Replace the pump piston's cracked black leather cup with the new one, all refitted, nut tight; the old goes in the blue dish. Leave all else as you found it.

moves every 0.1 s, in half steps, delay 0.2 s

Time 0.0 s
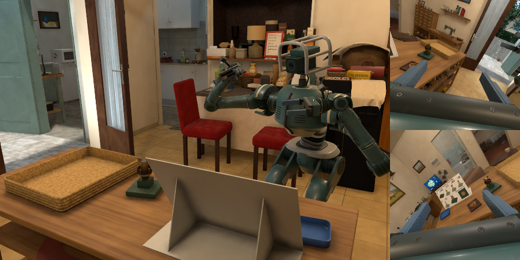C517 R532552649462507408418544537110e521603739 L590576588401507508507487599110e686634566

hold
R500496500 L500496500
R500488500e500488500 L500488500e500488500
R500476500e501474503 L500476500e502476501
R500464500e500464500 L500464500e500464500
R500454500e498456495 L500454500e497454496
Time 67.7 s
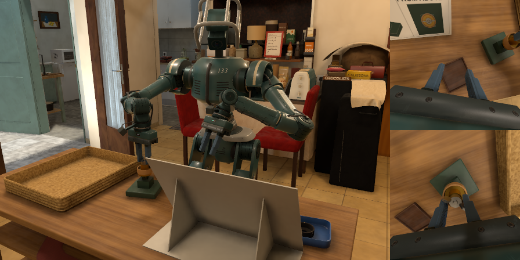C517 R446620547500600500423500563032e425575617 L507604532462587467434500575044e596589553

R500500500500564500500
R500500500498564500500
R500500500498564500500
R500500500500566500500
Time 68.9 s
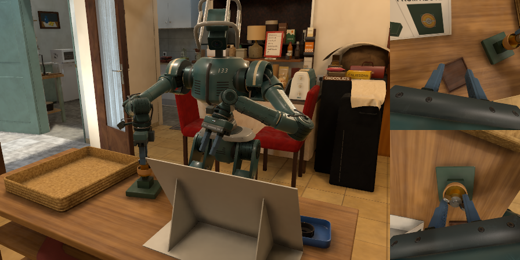C517 R445620547500600500504500600032e427579617 L507604532462587467434500575044e596589553

R500480500500500500540
R498458502500498500540e489474498
R488440513497494505540e471454508
R474440524494486509540e454446524
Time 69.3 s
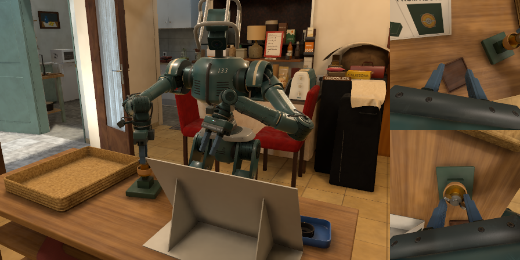C517 R445617547500600500504500600041e427578617 L507604532462587467434500575044e596589553

R462456534490478512536e441448542
R453480542489474515500e440468557
R450488545487472517500e445488564
R452490544487472517500
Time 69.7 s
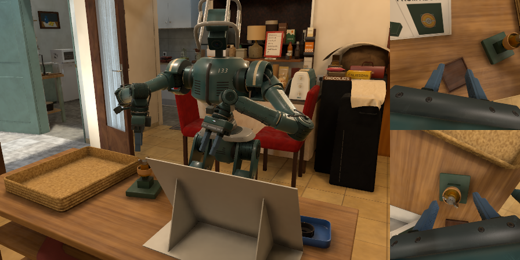C517 R439607553493600493491506599077e418568622 L507604532462587467434500575044e596589553

R452490544487472515500
R450490545485472515500
R452488544485472517500
R454488544487472517500
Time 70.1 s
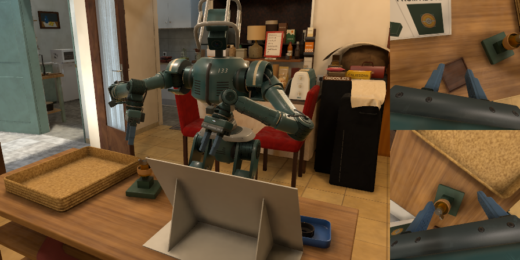C517 R428604563483596480469514594090e406566637 L507604532462587467434500575044e596589553

R455490542489474515500
R458492537489476515500
R469494529492480512500
R479494518495488507500
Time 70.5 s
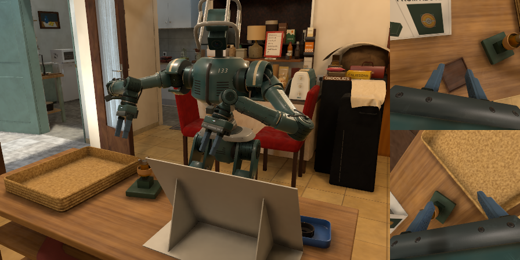C517 R418602572477591465448519583090e399565654 L507604532462587467434500575044e596589553

R490496510496494503500
hold
hold
hold
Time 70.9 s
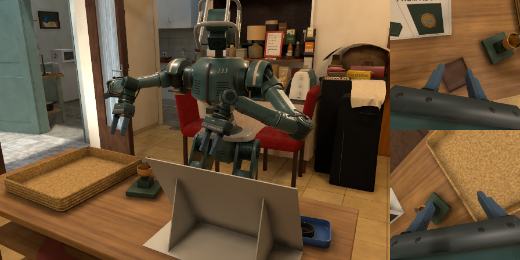C517 R414600576476588460440519578090e397564664 L507604532462587467434500575044e596589553

hold
hold
hold
hold
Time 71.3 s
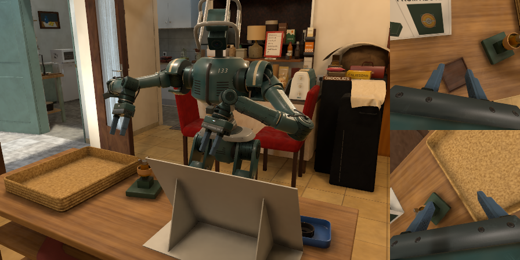C517 R414601576476588460440519578090e397564664 L507604532462587467434500575044e596589553

hold
hold
hold
hold
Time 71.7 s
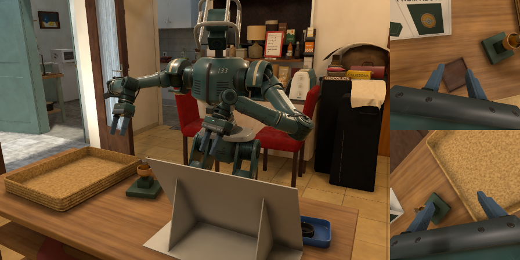C517 R414600576476588460440519578090e397564664 L507604532462587467434500575044e596589553

done
